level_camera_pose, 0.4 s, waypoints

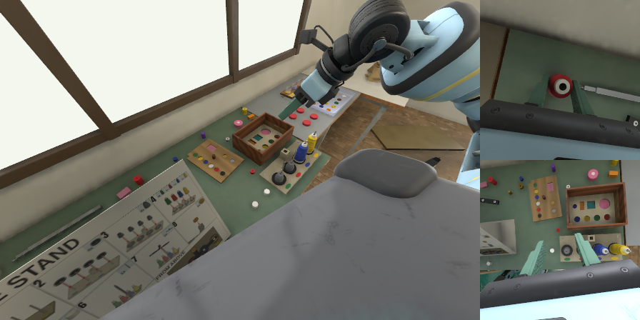R 131 242 381, -40 87 29, 58 -1 82, 52. L -708 497 33, -35 86 36, 70 -1 71, 38. Base. Head -30 50. Camera 1363, 0 77 64, 100 0 0
R533561345460587529558499582052 L323624258465586536570499571038 B500500500 E500500

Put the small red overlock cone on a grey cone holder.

L330616264465586536570499571028
